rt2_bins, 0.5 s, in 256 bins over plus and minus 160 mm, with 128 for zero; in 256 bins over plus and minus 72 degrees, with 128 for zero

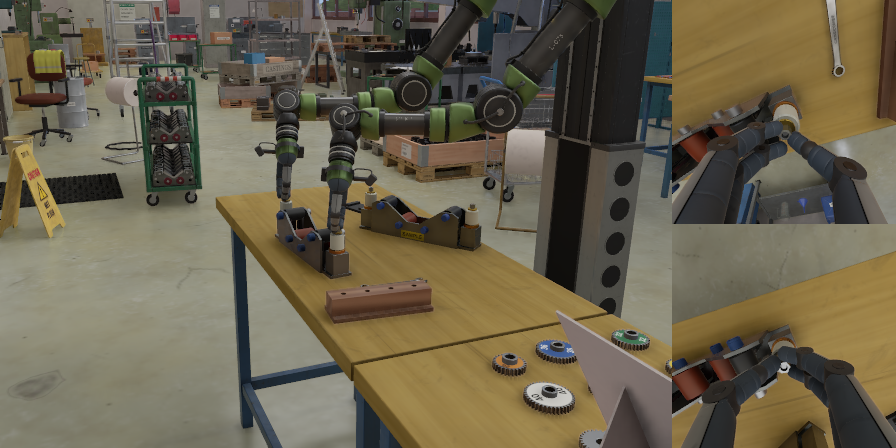R 649 -298 125, 8 -2 -100, -20 -98 0, 1, tips 0 -12 146, 12 2 144, -12 10 146. L 618 8 125, 8 -5 -100, 42 91 -1, 2, tips 0 12 145, 12 -10 146, -12 -3 144. Base. Camera 1147 1385 595, -34 -89 -30, -93 36 0

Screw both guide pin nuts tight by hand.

0 124 127 128 135 131 32 255 128 128 128 128 128 128 128 128 128 124 127 128 137 129 32 255 128 127 127 128 128 128 128 128 128 128 128 128
